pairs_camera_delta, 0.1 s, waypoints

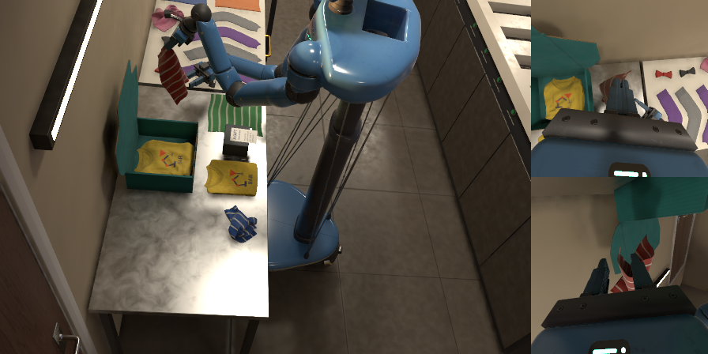R -346 -424 2181, -70 53 -48, 70 62 -35, 40. L -381 -516 1927, -66 33 67, 25 -75 62, 2. Base. Camera 1653, 13 -60 -79

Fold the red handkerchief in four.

R: position x=+1 y=-1 z=+0 rotation rx=+0.1 ry=+0.2 rz=+0.0 | L: position x=+1 y=+1 z=+0 rotation rx=+0.1 ry=-0.3 rz=-0.4 grip=-2 | base forward=+0 left=+0 turn_left=+0.0
